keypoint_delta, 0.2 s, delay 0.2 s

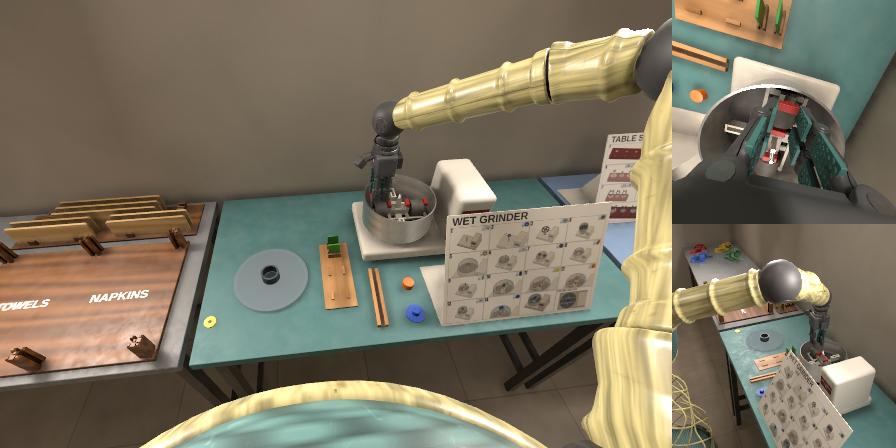R 127 583 683, -1 100 0, -8 0 100, 25. Base. Camera 1616, 0 72 69, 100 0 0

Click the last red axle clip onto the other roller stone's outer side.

R500510499498499526502499476 B500500500
